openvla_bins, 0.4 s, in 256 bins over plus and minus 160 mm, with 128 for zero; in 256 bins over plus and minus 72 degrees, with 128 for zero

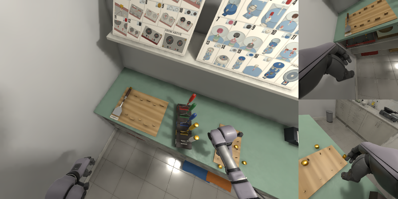R 496 339 772, 27 30 92, 3 95 -32, 39, tips 15 19 124, 23 74 125, 5 74 125, -11 40 66, -27 38 59. L -339 399 672, 3 62 79, 7 78 -62, 26, tips 15 -26 124, 22 -68 126, 5 -68 126, -11 -40 66, -27 -38 59. Base. Camera 993, 0 -44 -90

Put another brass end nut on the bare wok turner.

130 130 129 132 134 133 104 128 128 128 128 128 128 128 128 128 128 128 128 128 128 128 128 128 128 128 128 128 71 128 128 128 128 128 128 128 128 128 128 128 128 128 128 128 128 128 128
